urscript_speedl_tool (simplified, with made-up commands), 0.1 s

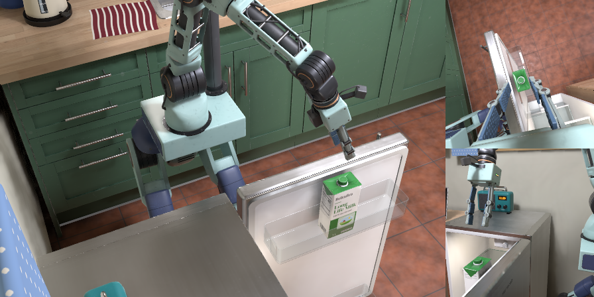R 272 993 1072, 34 93 13, 35 0 -94, 50. Camera 1987, -2 68 73, 100 4 0

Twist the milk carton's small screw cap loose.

speedl(in_tool([0.001, -0.009, 0.165, -0.02, -0.95, 0.01]), a=5)
rq_move(163)
